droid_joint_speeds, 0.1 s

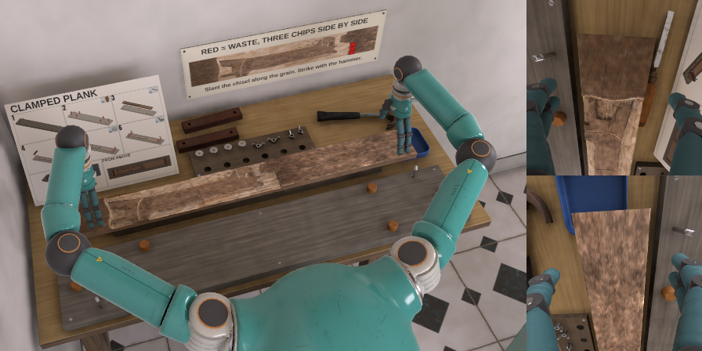R joints 115 83 -71 71 98 -99 -165, 587 -437 96, 0 0 -100, -100 1 0, 126, tips 0 -73 145, 12 72 147, -12 72 147. L joints 125 82 -88 69 -77 94 14, 593 431 95, -1 1 -100, 100 -1 -1, 126, tips 0 73 145, 12 -72 146, -12 -72 146. Torso joints 328. Base. Camera -474 304 1376, 61 -20 -77, -30 -95 0

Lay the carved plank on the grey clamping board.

[-0.19, -0.05, -0.14, 0.20, 0.03, 0.33, 0.17, 0.00, 0.000, 0.000, 0.000, 0.000, 0.000, 0.000, 0.000, 0.000, 0.000, -0.03, -0.08, -0.36, 0.19, 0.11, -0.40, 0.17, 0.00, 0.000, 0.000, 0.000, 0.000, 0.000, 0.000, 0.000, 0.000, 0.000, 0.023, 0.000, 0.000, 0.00]
